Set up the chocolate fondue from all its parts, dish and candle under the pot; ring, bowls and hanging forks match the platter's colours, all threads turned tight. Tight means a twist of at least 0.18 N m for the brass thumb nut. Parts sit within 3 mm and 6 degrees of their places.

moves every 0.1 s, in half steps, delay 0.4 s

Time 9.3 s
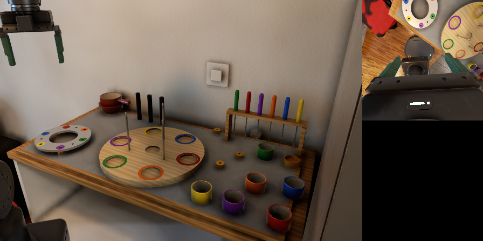C525 R408548439500600500597500523110e406481347

hold
B497497500
B490488500
B481476500
B473466500
B467460500
B464456501
B464456501
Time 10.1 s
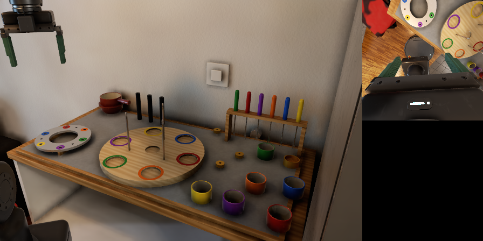C525 R413548437500600500597500523110e412481344

B467459500
B472466500
B480476500
B489487500
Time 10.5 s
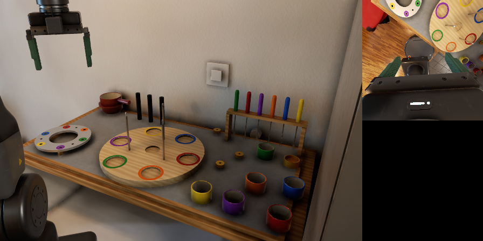C525 R436548426500600500597500523110e434481334

hold
hold
hold
hold
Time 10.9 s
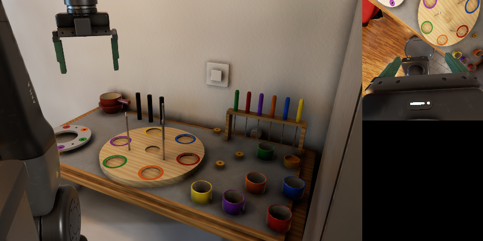C525 R450548419499600500597501523110e446482328

hold
R511510496500500500460
R522522491500502500460
R542540486500504500460
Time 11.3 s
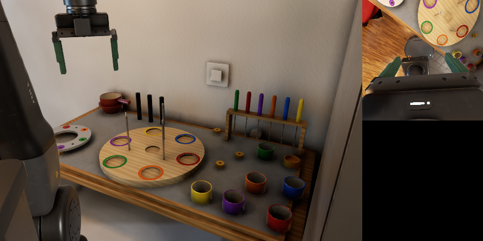C525 R449548420500600500597500523110e447481327

R559556481500504500500
R568564477500506500464
R570566475499506498500
R572566476499506498500
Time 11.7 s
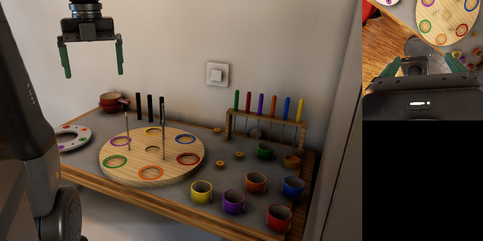C525 R455553418500600500598500522105e446482327

R570568477502506499500
R570568477502506499500
R570568477499504498500
R570568477499504498500
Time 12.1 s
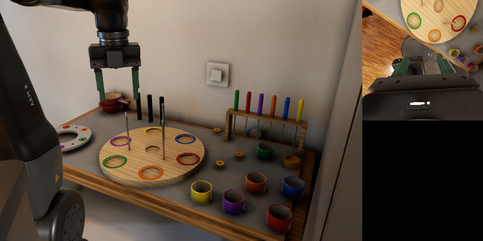C525 R468566413499600500598501518069e445481327

R570568477499506498500
R570568477499506498500
R570568477499506498500
R570568477499506498500
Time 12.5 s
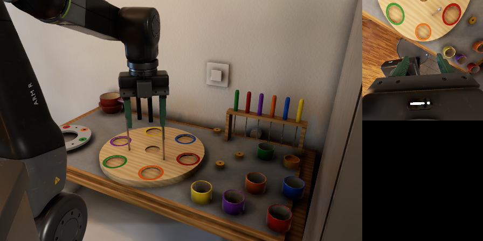C525 R484581408499600500599501514069e445481334

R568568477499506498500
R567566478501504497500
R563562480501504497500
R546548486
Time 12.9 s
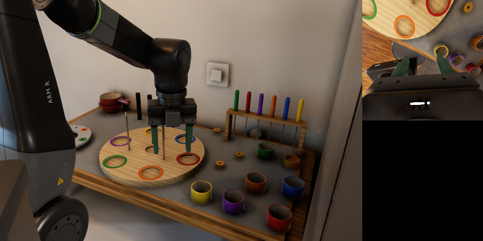C525 R500597403499600500600501510069e450482346

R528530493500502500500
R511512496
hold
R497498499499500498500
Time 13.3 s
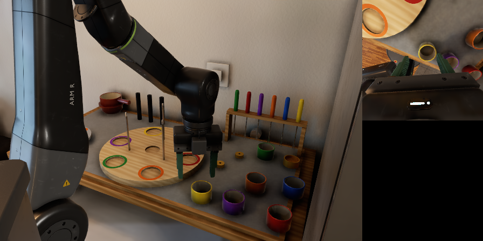C525 R515612398499600500600501506069e465485361

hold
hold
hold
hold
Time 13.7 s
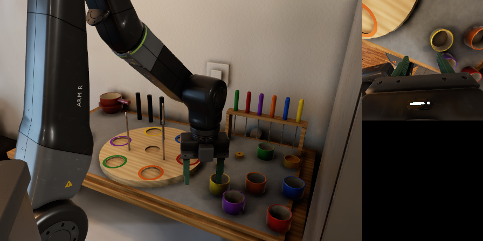C525 R517614397500600500600500505069e466486362

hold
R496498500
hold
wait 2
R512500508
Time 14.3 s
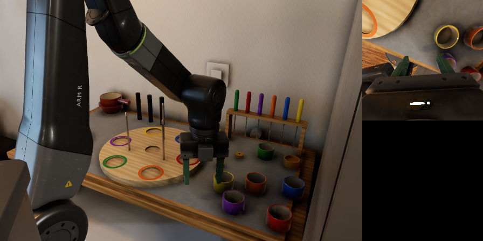C525 R517614397500600500600500505069e466486362

R529500519
R550500534
R563498546
R554500539
R535500525
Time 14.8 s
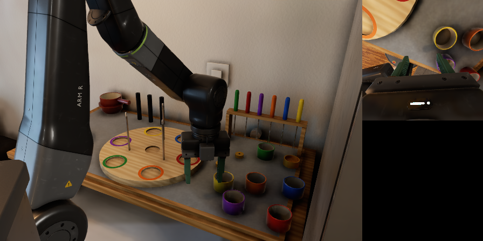C525 R520614399500600500600500505069e468487364

R515498511
R503498501
hold
hold
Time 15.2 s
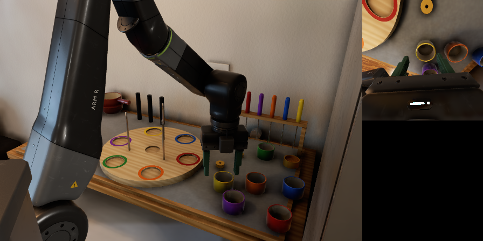C525 R532614408499600500600501505069e476491371

R497508499
R497520499
R497532499
R497538499
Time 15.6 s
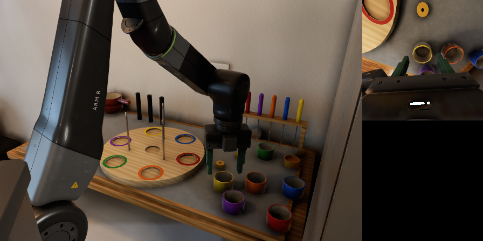C525 R532614408500600500600500505069e476491371

R497532499
R497522499
R497512499
hold
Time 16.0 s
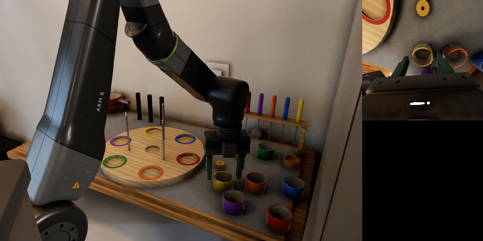C525 R532619408500600500600500505069e478492373

hold
hold
R499498498500500500480
hold
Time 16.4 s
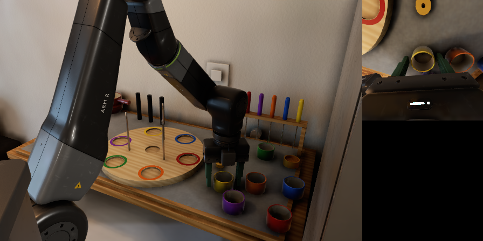C525 R532624408500600500600500505069e481495376

hold
hold
hold
hold
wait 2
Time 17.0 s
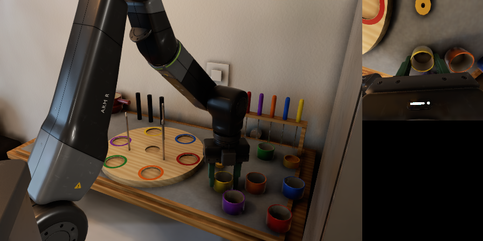C525 R532624408500600500600500505054e481495376

R498486507
R498472518
R492462544
R481462572
R472464586
R465470591
R461474593
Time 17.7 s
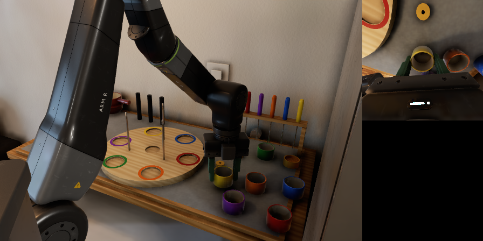C525 R532620411500600500600500505053e479494375

R459476591
R458476590
R458476590
R456478590
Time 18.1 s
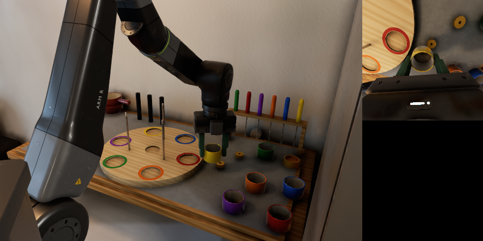C525 R525613430500600499600500505053e474494380

R456480590
R453482587
R447484585
R440488582
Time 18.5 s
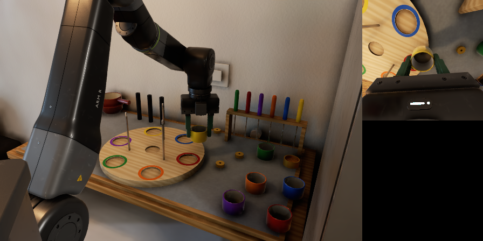C525 R516608451500600499600500505053e470497388

R433496576
R423508560
R416520544
R417532518
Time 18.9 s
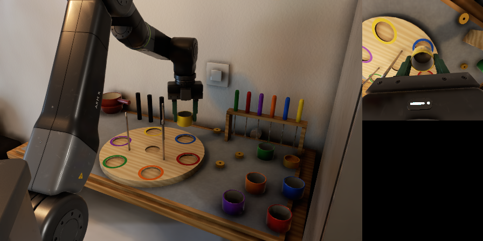C525 R503604473500600499600500505053e464503400

R426538497
R451536489
R477530492
R494518496
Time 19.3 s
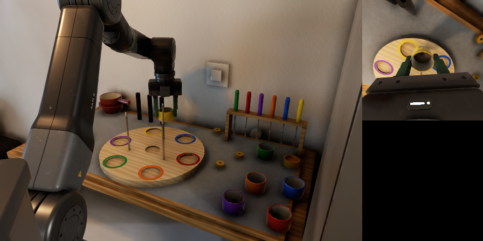C525 R488607484500600499600500505053e459507406

hold
hold
hold
hold
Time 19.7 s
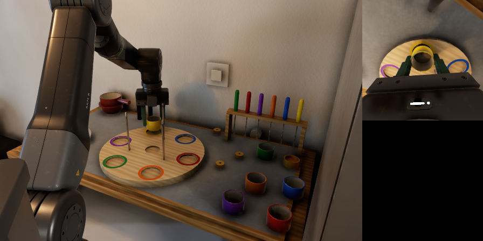C525 R479616482500600500600500505053e454508408

hold
R499496496
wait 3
R499506498498500501500
R499514496
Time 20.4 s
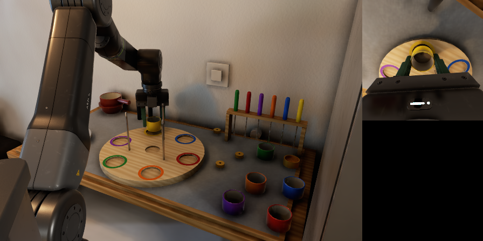C525 R479615482499600500600501505053e454507408

R499516496498500501500
R499512498
R499510498
R499508498
hold
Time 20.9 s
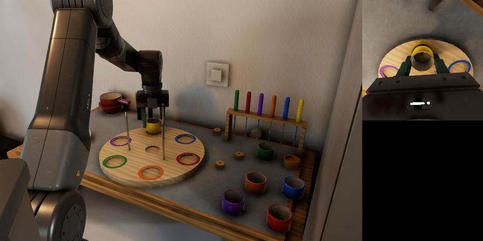C525 R479618482499600498600501505053e454509409

R499502498
hold
hold
R499502498500500500510
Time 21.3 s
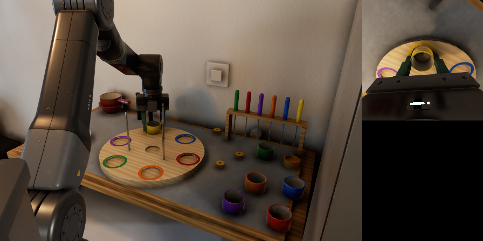C525 R479620482499600498600501505053e454509410

hold
hold
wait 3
R499482496500500500505
R499460498
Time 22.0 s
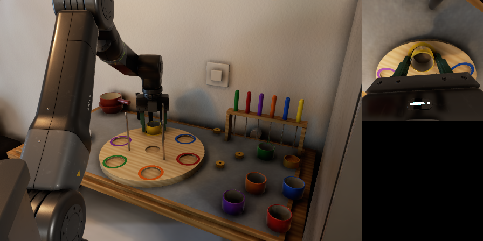C525 R479620482499600498600501505063e454510410

R501432497
R510416492500502500500
R538428481502508499500
R566454472504512500500
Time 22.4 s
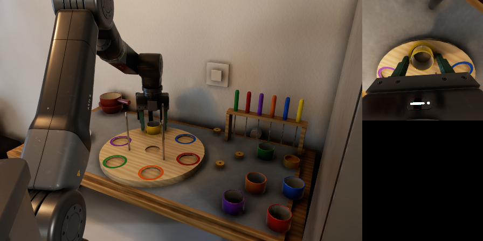C525 R479616482499600498600501505068e454508408

R587482464504514500500
R596502460506516500500
R598512459506516498500
R598514459506516498500
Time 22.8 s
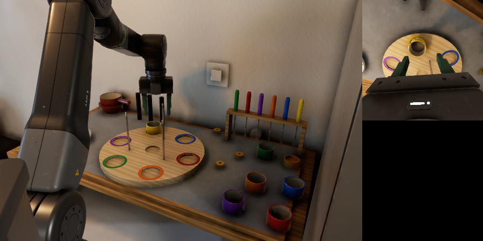C525 R485602480499600500600501501068e455503402

R598516459506516498500
R599514457506516498500
R599512457506518498500
R597512458507518497500
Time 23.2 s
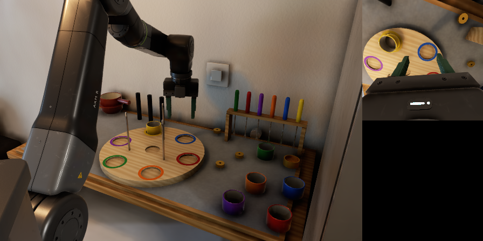C525 R509604470499600505599501488068e467502397

R598514459507516497500
R598516459506516498500
R599516457505516496500
R600512459505516496500
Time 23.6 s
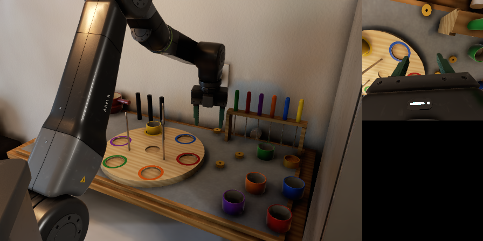C525 R529607462501600508597501476068e475503395

R596512460505516496500
R588512461505516496500
R567510469503512497500
R542504481504508499500
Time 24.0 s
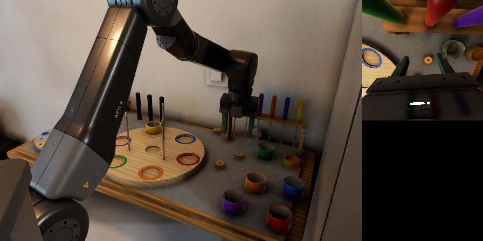C525 R552611453504599513594501465068e486506393

R518502491
hold
hold
hold
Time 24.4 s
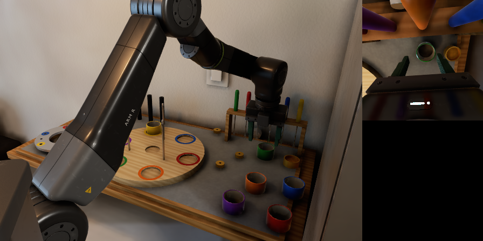C525 R569613446507599515589500455068e497511391

R499498498
R500502500
R499512503
R499524503
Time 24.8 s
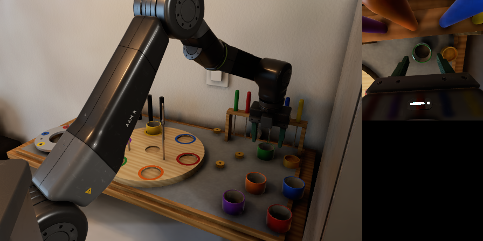C525 R571614446507598516589501454068e498511391

R500536504
R500538504
R501528504
R500516500
hold
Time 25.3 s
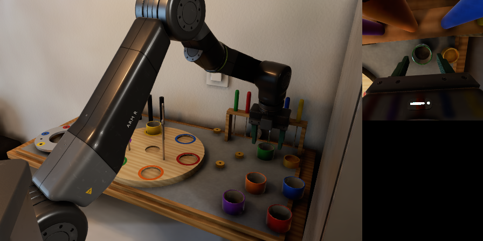C525 R571616446508598516589501454068e499513392

hold
hold
hold
R497498499499500498480
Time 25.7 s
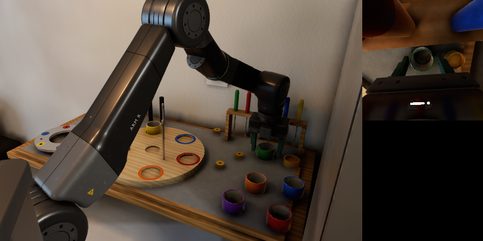C525 R571623447507598516589501454068e501516394

hold
R500498500500500500500
hold
hold
hold
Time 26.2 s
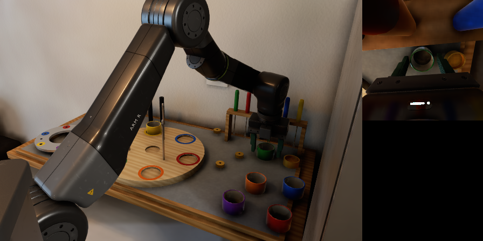C525 R571623447508598515589500454068e501516394

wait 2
R491486493
R481472484
R457464472
R430464463
R412464462
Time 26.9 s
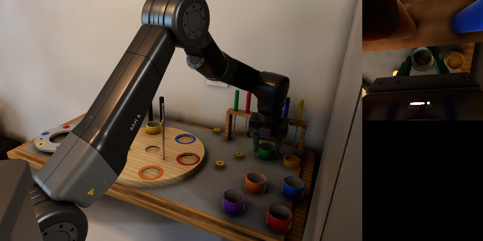C525 R571623448508598515589500454053e501516394

R406470464
R403476467
R403478467
R401478468
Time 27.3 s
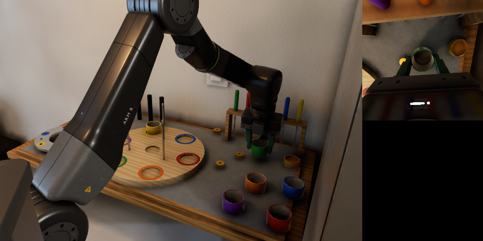C525 R560616441508598516589500454053e490504386

R400480470
R400482470
R401482472
R401480472
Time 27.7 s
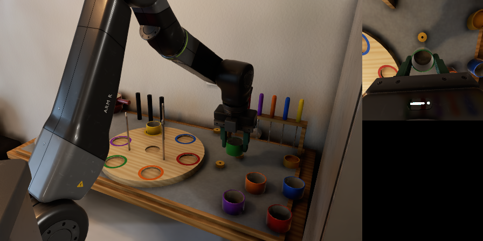C525 R541611435508598516589500454053e479496380

R401480472
R399484473
R399486477
R398490482
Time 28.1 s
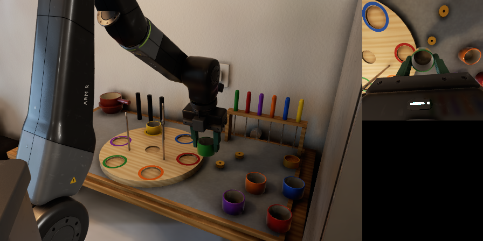C525 R519607428508598516589500454053e465488370

R397494489
R397502500
R397508510
R402516523
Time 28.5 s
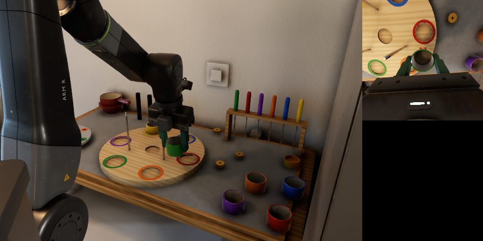C525 R494603422508598515589500454053e451483355

R406526535
R417534546
R432536546
R457536534
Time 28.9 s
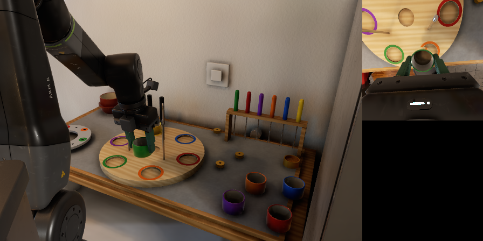C525 R471604423509598515589499454053e446482352

R481530518
R494518507
hold
hold
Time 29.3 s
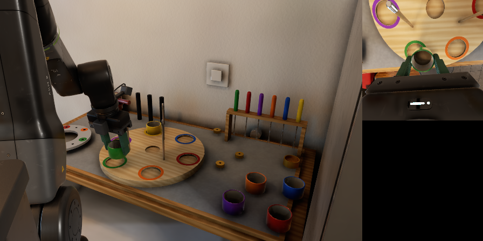C525 R456611431508598515589499454053e442484361

R502498499
R502500499
R502506499
R500512500498500501500
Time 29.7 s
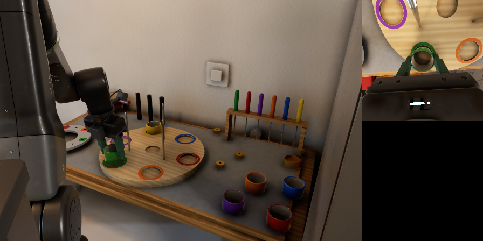C525 R453615433508599515589500454053e441485367

R499514498
R499512498
R499510498
R500510500
hold
